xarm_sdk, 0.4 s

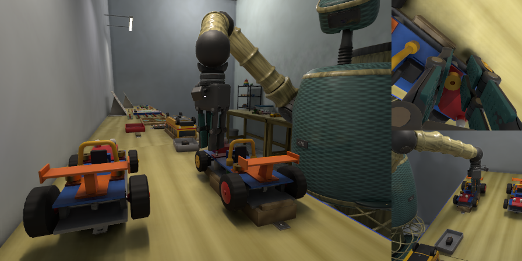R 605 158 119, 1 0 -100, 49 -87 1, 22. Camera 758 681 246, -21 -96 -18, -98 21 0
arm.set_servo_cartesian([604.7, 158.0, 119.0, 179.7, -0.2, 29.4])
arm.set_gripper_position(168)

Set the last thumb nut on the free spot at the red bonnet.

arm.set_servo_cartesian([602.1, 156.8, 110.4, 179.7, -0.1, 29.4])
arm.set_gripper_position(85)
